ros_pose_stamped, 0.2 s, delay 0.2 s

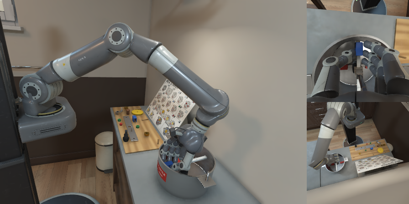R 419 -447 85, -29 24 -92, 34 93 14, 16, tips 0 -17 177, 30 23 178, 0 22 180, -30 24 178. Camera 24 -788 525, 58 73 -36, 80 -59 9
pose: {position: {x: 0.4187, y: -0.4474, z: 0.0852}, orientation: {x: -0.161, y: -0.968, z: -0.098, w: 0.168}}
gripper: {position: 0.0165}
thumb: {thumb_x: 0.0000, thumb_y: -0.0173, thumb_z: 0.1766}
index: {index_x: 0.0303, index_y: 0.0234, index_z: 0.1780}
middle: {middle_x: 0.0000, middle_y: 0.0225, middle_z: 0.1795}
ring: {ring_x: -0.0303, ring_y: 0.0235, ring_z: 0.1780}

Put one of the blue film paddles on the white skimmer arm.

pose: {position: {x: 0.4196, y: -0.4473, z: 0.0849}, orientation: {x: -0.160, y: -0.968, z: -0.098, w: 0.168}}
gripper: {position: 0.0268}
thumb: {thumb_x: 0.0000, thumb_y: -0.0250, thumb_z: 0.1763}
index: {index_x: 0.0303, index_y: 0.0287, index_z: 0.1780}
middle: {middle_x: 0.0000, middle_y: 0.0262, middle_z: 0.1798}
ring: {ring_x: -0.0303, ring_y: 0.0288, ring_z: 0.1780}
